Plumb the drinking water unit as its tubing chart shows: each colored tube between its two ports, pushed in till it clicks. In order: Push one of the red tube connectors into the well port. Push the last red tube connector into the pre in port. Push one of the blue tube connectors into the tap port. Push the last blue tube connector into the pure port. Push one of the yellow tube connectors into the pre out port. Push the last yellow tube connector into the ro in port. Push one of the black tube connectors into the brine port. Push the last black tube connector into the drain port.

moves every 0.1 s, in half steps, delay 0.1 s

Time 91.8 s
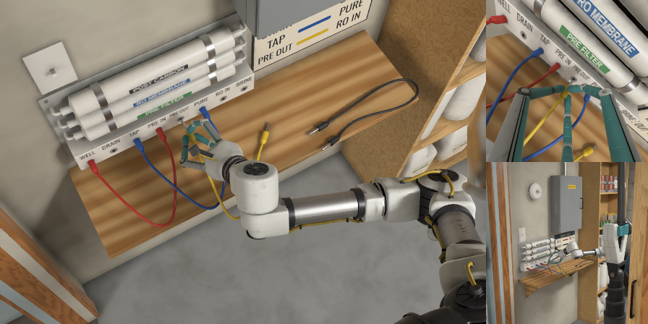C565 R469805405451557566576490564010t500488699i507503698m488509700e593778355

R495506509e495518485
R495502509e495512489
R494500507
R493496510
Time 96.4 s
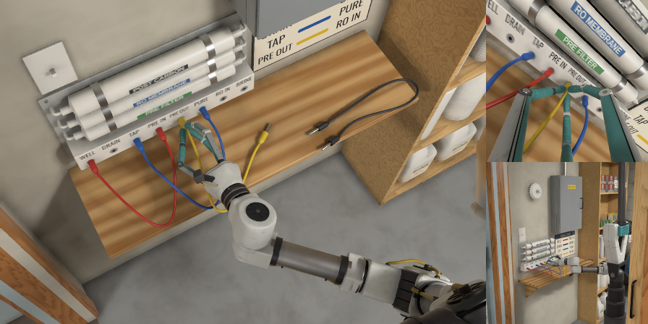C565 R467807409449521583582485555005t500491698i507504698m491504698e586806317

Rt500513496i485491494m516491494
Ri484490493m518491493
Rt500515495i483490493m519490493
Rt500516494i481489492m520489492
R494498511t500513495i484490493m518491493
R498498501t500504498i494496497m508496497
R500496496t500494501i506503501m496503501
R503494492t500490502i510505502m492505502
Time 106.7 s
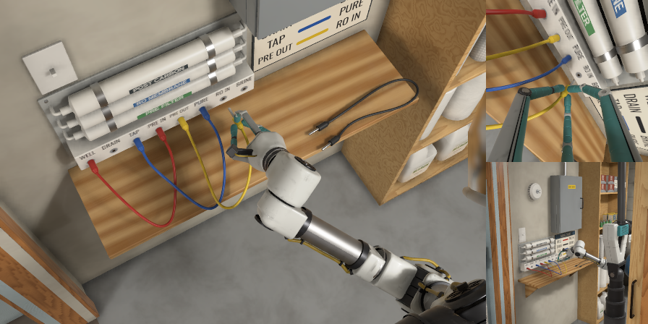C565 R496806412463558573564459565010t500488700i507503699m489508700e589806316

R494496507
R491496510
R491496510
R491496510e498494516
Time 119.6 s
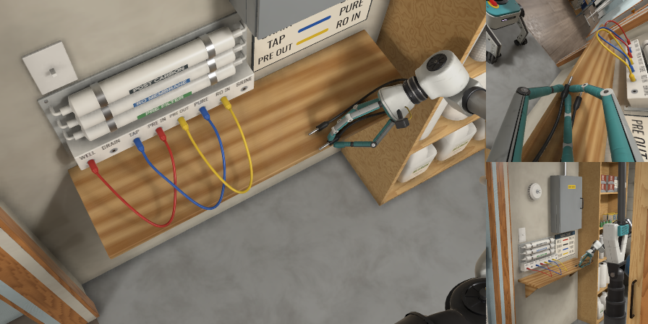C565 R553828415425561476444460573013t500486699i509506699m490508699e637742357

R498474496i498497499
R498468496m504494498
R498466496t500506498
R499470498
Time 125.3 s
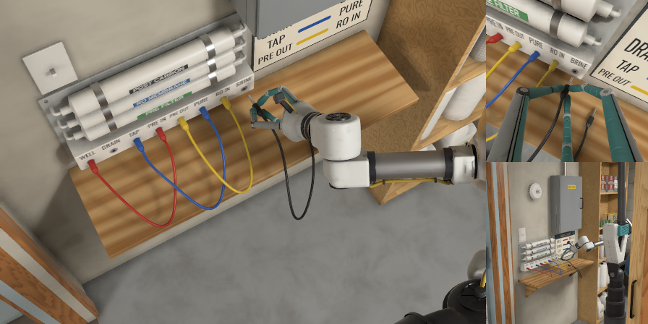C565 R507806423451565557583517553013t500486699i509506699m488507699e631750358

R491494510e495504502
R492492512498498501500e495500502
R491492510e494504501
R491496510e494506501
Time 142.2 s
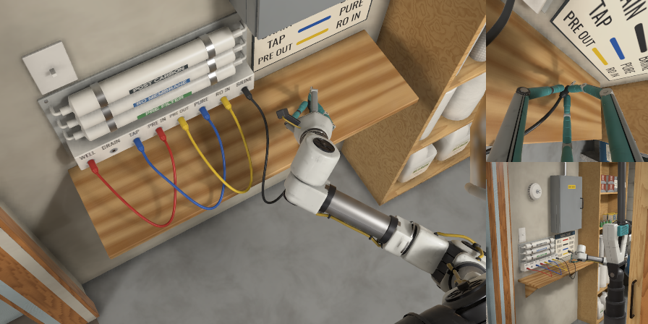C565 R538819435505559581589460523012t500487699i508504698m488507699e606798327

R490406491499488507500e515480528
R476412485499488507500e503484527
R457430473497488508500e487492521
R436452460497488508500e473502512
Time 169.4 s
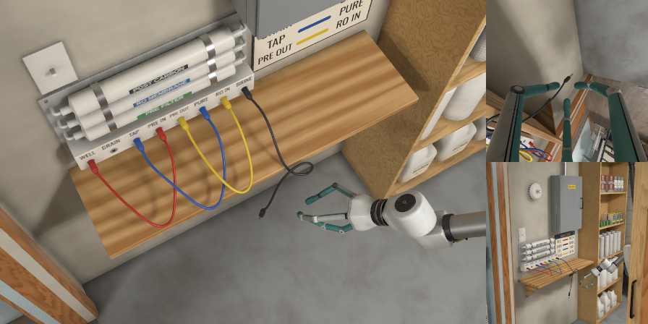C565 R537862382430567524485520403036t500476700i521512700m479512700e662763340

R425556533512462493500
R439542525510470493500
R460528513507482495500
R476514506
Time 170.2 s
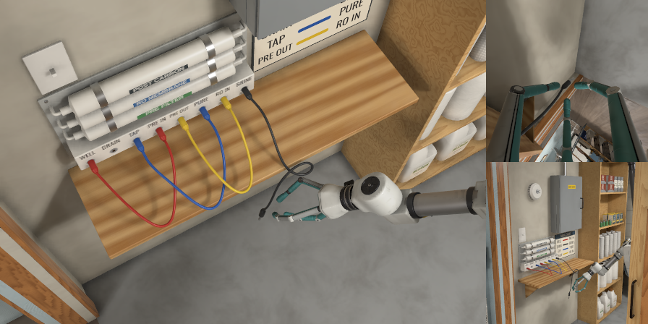C565 R523873387429569513509527404036t500476700i521512700m479512700e643770348

hold
R495502498500498500500
R487508499
R476516500497498499500
R467524499496500500500t500503500i497498500m503499500
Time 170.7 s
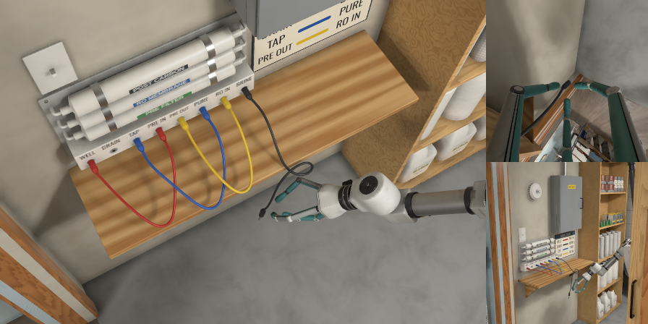C565 R522874387429569512510527404036t500476700i521512700m479512700e642771349

R465528500496500500500t500504499i495497499m504497499
R465528500t500508498i490494497m510494497
R470524500498500501500t500502500i498499500m501499500
R474522501t500499501i503501501
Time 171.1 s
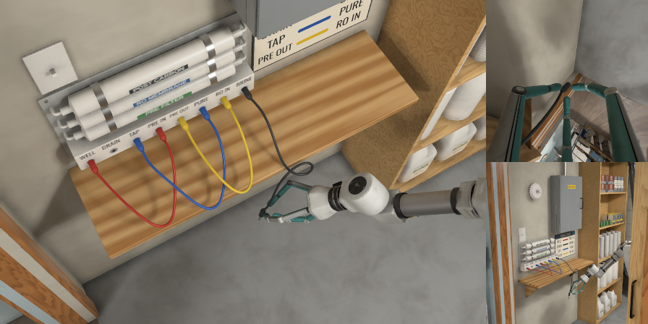C565 R516879387429570510510525404021t500482698i513508698m486508698e636775350

R480516500
R485510500t500498500
R491504500
hold
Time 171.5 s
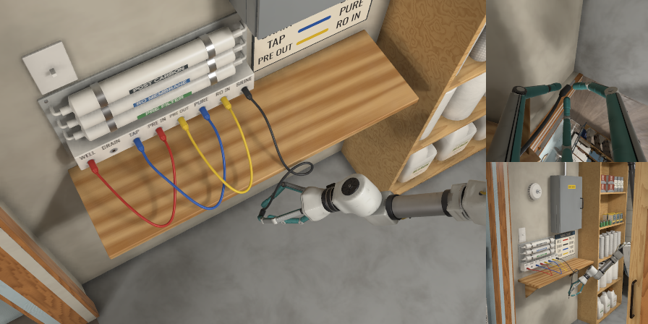C565 R513882388429570510510524404028t500479700i518510700m482510699e633778350

hold
Rt500502500i497498500m502499500
Rt500508500i492496500m507496500
Rt500501500i497499499m502499500
Rt500506498i492496497m508496497
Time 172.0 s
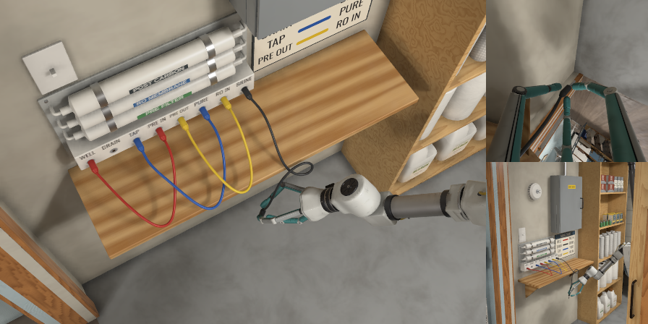C565 R513882388429570510510524404023t500482699i515508700m485509699e632779350

Rt500503500i497498500m503499500
Rm503499501
Rt500499501i502501501m499500501
Rt500503498i496497497m505496497
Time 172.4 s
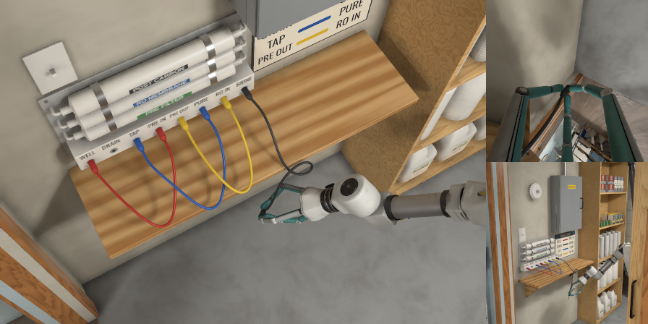C565 R513882388429570510510524404014t500485700i510506699m488508700e632779350

Rt500506497i492495496m509493495
Rm508494496
Rt500508498m508494497
R499496498
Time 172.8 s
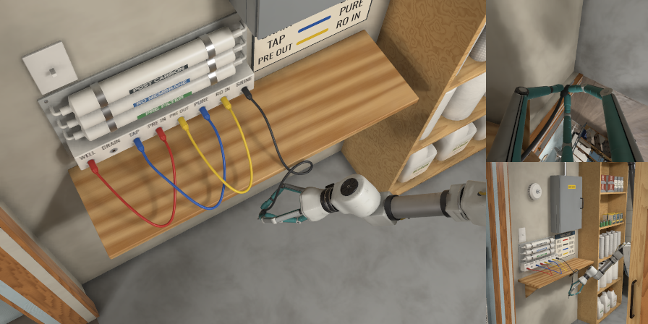C565 R513882388429570510510524404011t500485699i508505698m490507698e632779350

hold
Rm507493497
R499496498
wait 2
R499496498
hold
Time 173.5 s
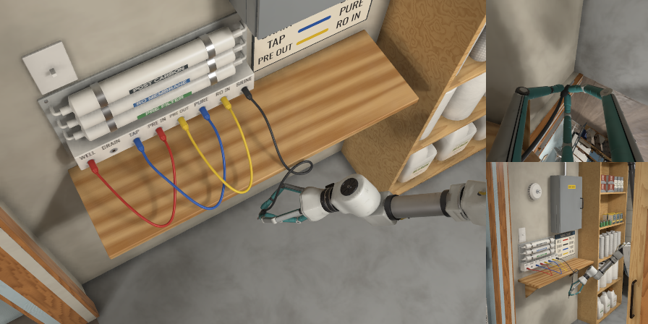C565 R513882388429570510510524404011t500486699i508505698m490507698e632779350

R502496495
R505498491i495497499m507492497
R507498486
R509498481
R508498479
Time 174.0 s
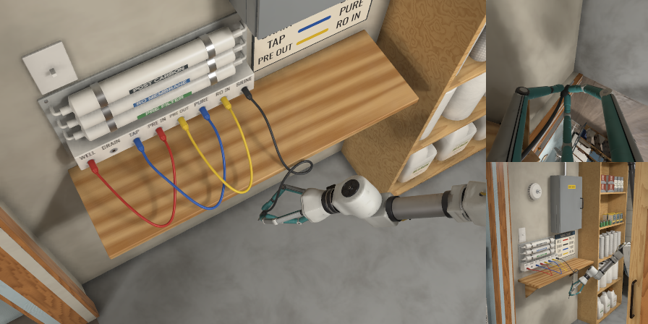C565 R514882387429570510510524404011t500486699i508505698m490507698e633779350

R509498481
R509498485
hold
R503496492
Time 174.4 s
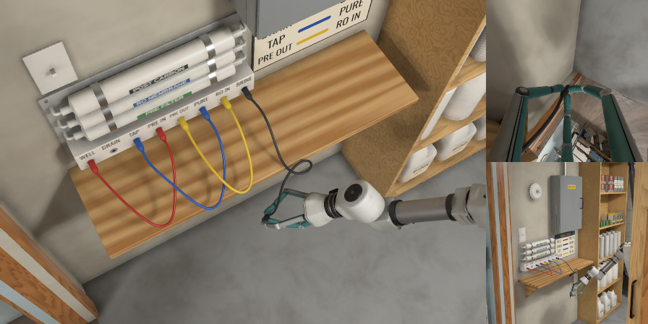C565 R515882384429570510510524404011t500486699i508505698m490507698e635779349

hold
hold
hold
R495498504m508491496
R491498510500502500500t500506498i497498499m506493497
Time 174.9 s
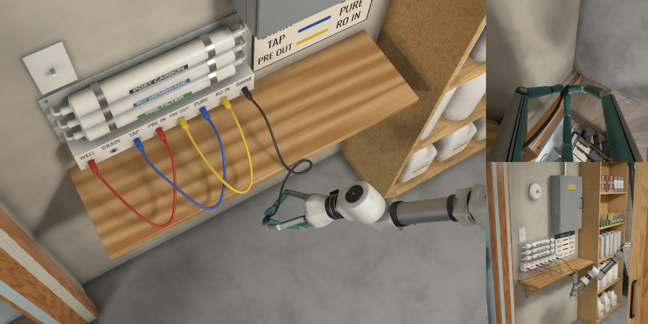C565 R515882383429570510510524404011t500486699i508505698m490507698e636779349

R488496516t500502499i499499499m502498499
R488496516t500499500i501500500m500501500
R489496516t500499500i501501500m499501500
R491498515t500498500i502501500m498501500
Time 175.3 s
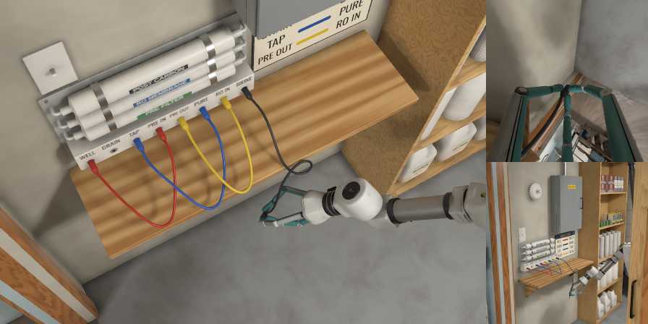C565 R514882386429570510509524403013t500485699i509505698m489507699e634779349

R491498509t500498500i502502500m498501500
Rt500497500i503502500m497501500
R494498501i505503500m497501500
R494498501i505503501m497501501
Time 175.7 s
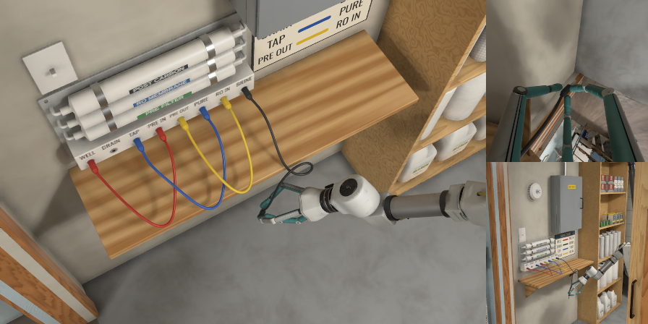C565 R512882388429570511509524403019t500482699i511507698m486509699e632779350

Ri504502501
Ri503501501m498501501
Rt500499500
Rt500502500i498499500m502498500
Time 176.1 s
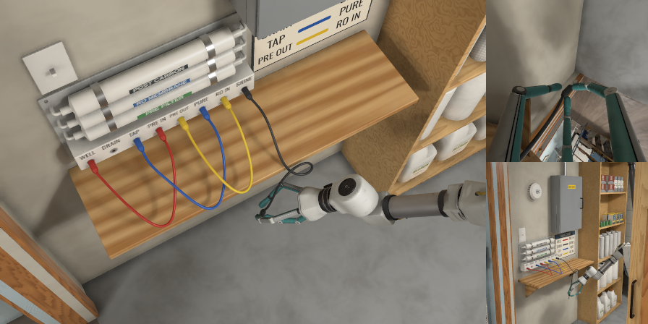C565 R512882388429570511509524403025t500481699i516510699m484510700e631779350

Rt500507500i496498500m504497500
Rt500509500m505497500
Rt500504500i496498500m505498500
Rt500499500i496498500m505497500
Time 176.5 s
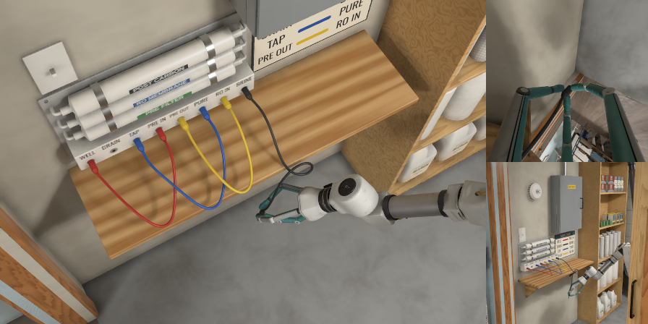C565 R512882388429570511509524403016t500488699i513508699m487508700e631779350

Ri500499500m500499499
Rt500505499i496498499m505497498
Rt500511497i492495497m509495496
Ri491495496m510494496
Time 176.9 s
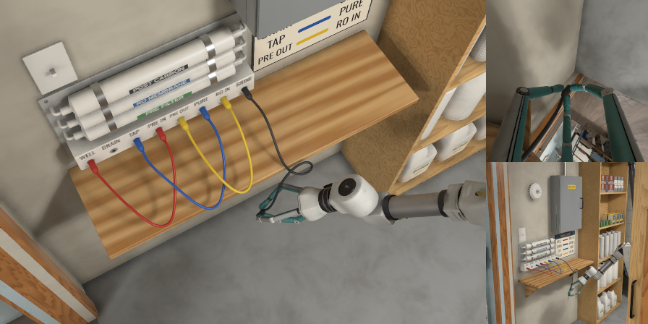C565 R512882388429570511509524403014t500487699i512507699m489507699e631779350

Ri492494496m510493496
hold
hold
hold
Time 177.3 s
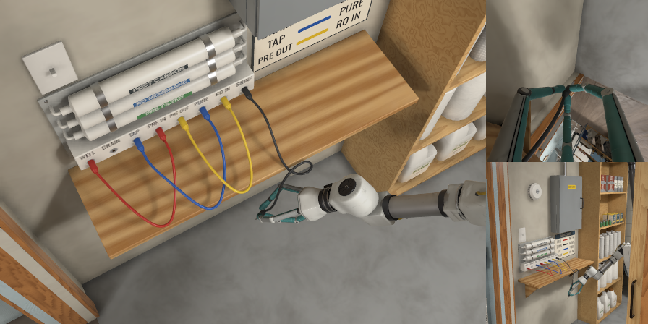C565 R512882388429570511509524403012t500489699i511506699m489507699e631779350

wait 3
R499496498
Rm509492496
hold
R501496493
R504498489
R507498486
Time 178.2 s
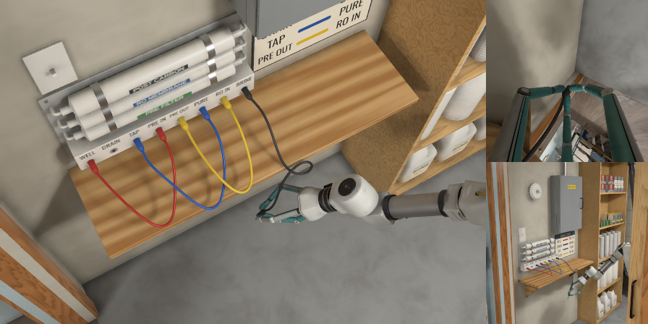C565 R512882388429570511509524403012t500489699i511506698m489506699e631779350

R509498481
R509498481
R509498481
R506498484
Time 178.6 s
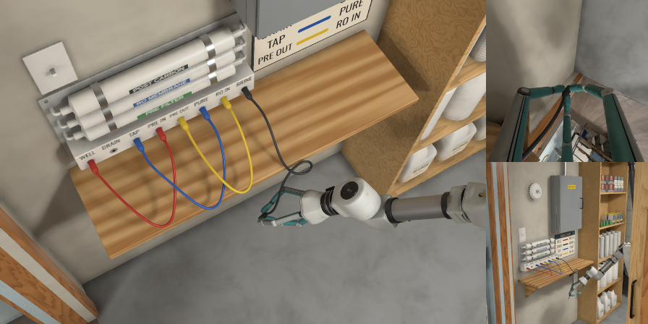C565 R513882386429570511509524403012t500489699i511506698m489506699e633779349

R506496489
hold
Ri493496498m509491497
hold
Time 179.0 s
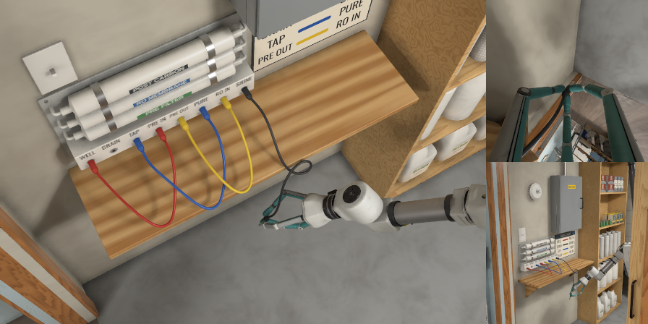C565 R514882384429570511509524403012t500489699i511506698m489506699e635779349

R499498498
hold
hold
hold
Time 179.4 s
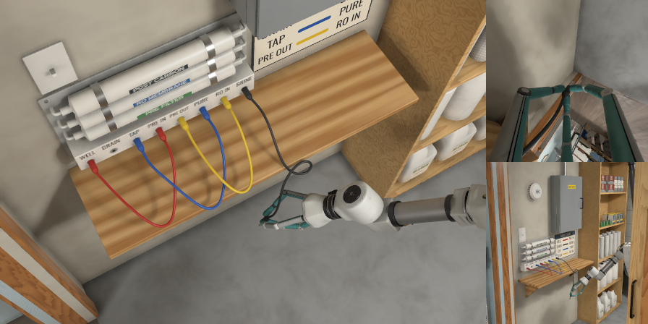C565 R514882384429570511509524403012t500489699i510506699m488506700e635779349

Ri494495497m510492495
hold
hold
hold
hold
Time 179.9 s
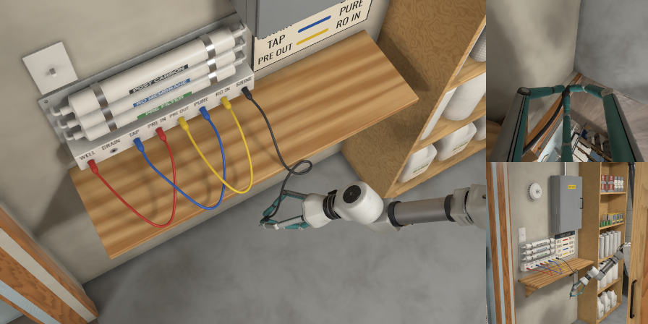C565 R514882384429570511509524403012t500489699i510506698m489506699e635779349

R499496498i495495498
R502488495497504499500t500514495i488491495m516489493
R504478489494510501500t500521491i479486490m525483487
R508460483488520503500t500522491i478485490m526483487
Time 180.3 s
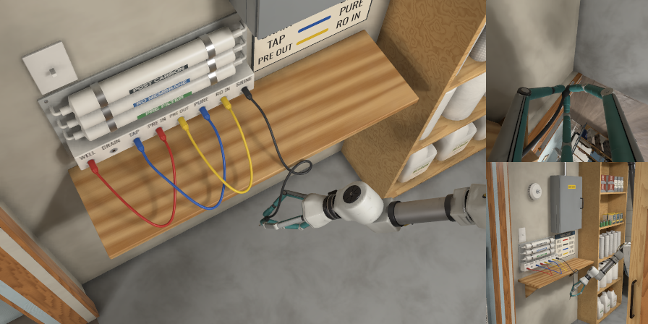C565 R514882383429570511509524403011t500489699i510506698m489506699e635779349

R511442475483528505500
R515422469477536508500m526482487
R517412464473542508500
R516408462469548509500
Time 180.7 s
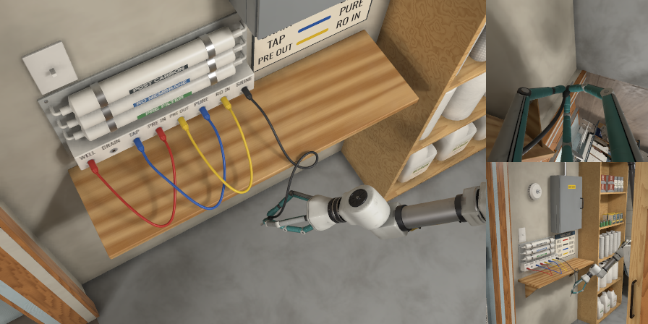C565 R516872380429569515492514401010t500490698i510505698m489506699e639773349

R513410461468548512500
R511420460467548515500
R505430463468548516500
R499440463469548518500
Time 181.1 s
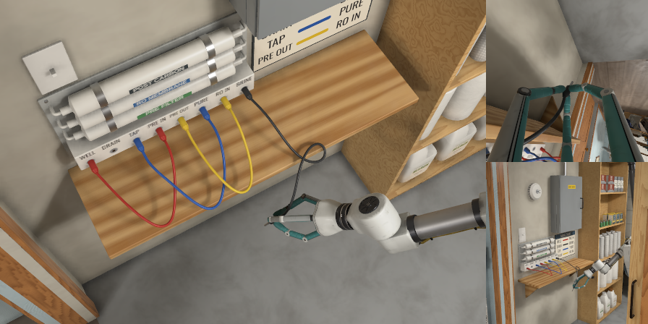C565 R519859375430567522466495406010t500490698i510505698m489506699e647765348

R495448465469548518500
R494454466470548520500e521524484
R492454466470546520500
R493456468470546522500
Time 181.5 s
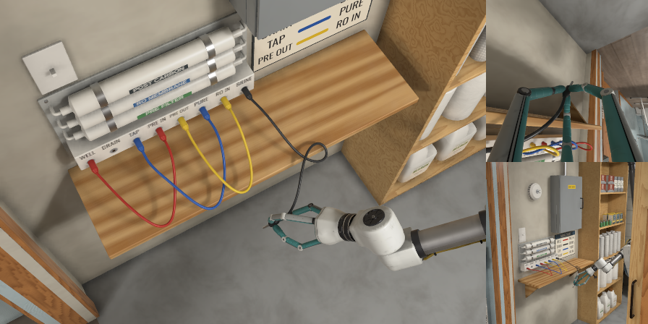C565 R518850370430565529443474422010t500490698i510505698m489506699e652768345

R493454468470546522500
R492456466470548520500
R490454467470548520500
R487454466470548520500
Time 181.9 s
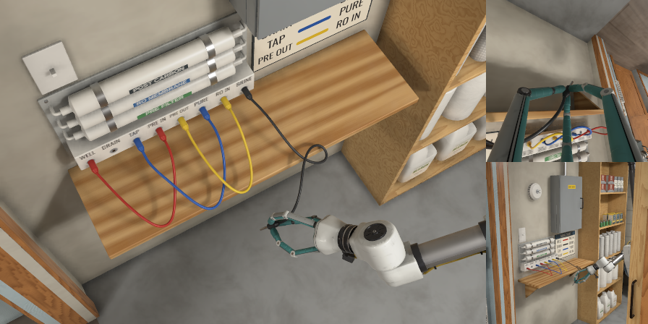C565 R517843365431563537430455445010t500490698i510505698m489506699e654772343

R488452468470548522500t499520492i478486490m526481486
R484448470471546524500
R478444475472546526500e473518508
R470438481473544527500
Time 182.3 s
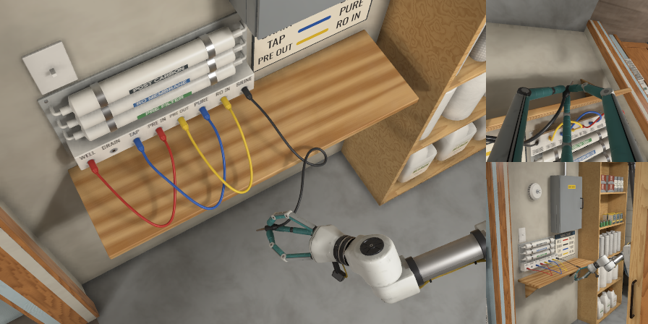C565 R515836361434561544426439473010t500490698i509505698m489506699e651776343

R465432485474544529500
R459428487474544531500
R457424486474544531500
R456424489474544531500
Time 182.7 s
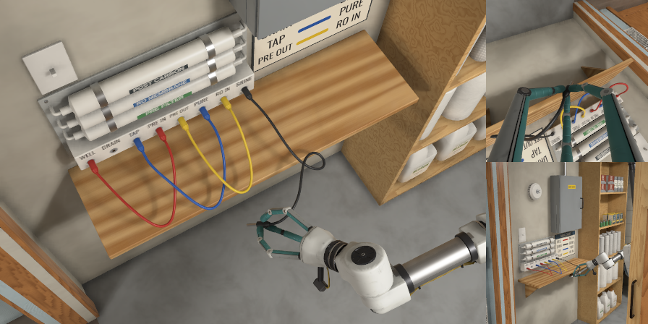C565 R510825359436558550434425502010t500490698i509505698m489506699e644779345

R456422489475542533500e433520517
R456422489475542533500e426518515
R454424490473542534500e419516514
R451426493473544534500
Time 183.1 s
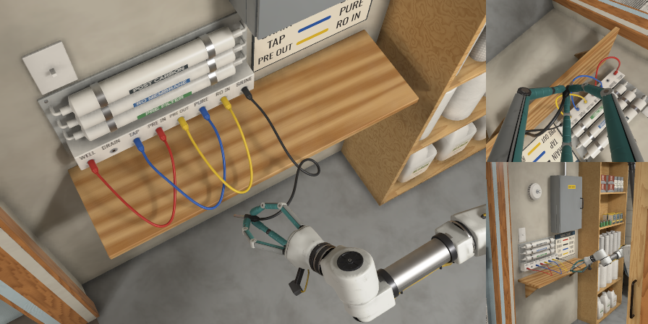C565 R503813358439555557452417528010t500490698i509505698m489506699e633783348

R447432499475544533500
R437440510476542535500
R426450522477540537500
R415462535478540538500t499520492i479487490m526481486e402526491
